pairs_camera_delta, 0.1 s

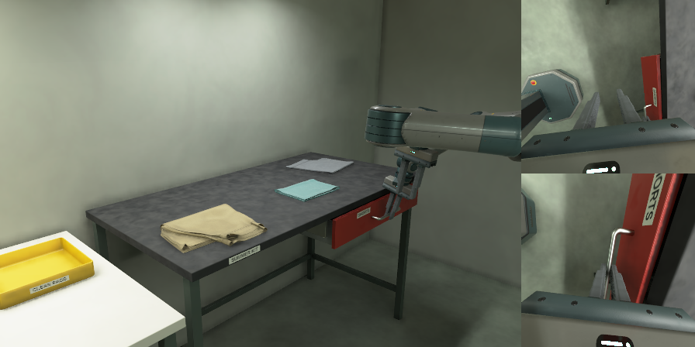R 565 183 1818, -16 88 44, -68 -42 59, 12. L 498 64 1419, -10 91 39, -65 -36 67, 41. Base. Camera 1432, -2 -96 -27

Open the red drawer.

R: position x=+19 y=+4 z=-19 rotation rx=-0.3 ry=+0.5 rz=+0.0 grip=-12 | L: position x=+1 y=+0 z=-1
